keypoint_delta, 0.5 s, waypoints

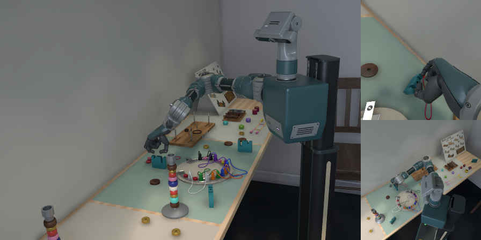R -138 633 1449, -1 100 0, -97 -1 23, 10, tips 18 29 106, 18 65 108, 6 44 74, -10 41 66, -21 39 59. Base. Camera 699, -2 32 95, 100 6 0

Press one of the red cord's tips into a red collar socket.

R506506553466496455478496492t500500500i499500500m499500500r500500500l500500500
